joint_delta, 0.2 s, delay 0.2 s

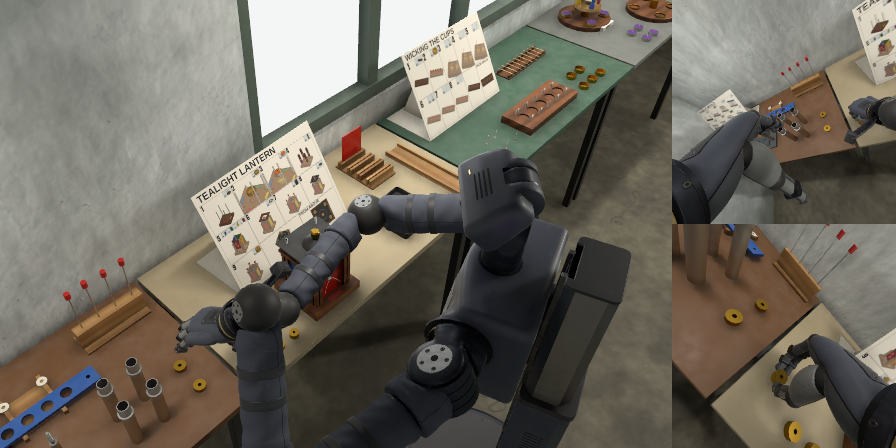R joints 76 -7 -96 74 41 -80 88, 545 156 28, -1 0 -100, 100 1 -1, 17, tips 15 30 124, 23 62 126, 6 61 126, -10 43 56, -22 42 51. L joints 67 63 -18 119 76 -113 38, 443 344 347, 0 0 -100, -100 0 0, 96, tips 15 12 123, 21 -106 124, 4 -106 125, -13 -107 122, -28 -104 102. Torso joints 606. Base. Camera -26 826 1287, 32 -64 -70, -90 -45 0

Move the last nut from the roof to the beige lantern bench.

R465494518484459489497485t501508498i499494498m500495498r500500500l500500500 L499500500500500501500500 B500500500
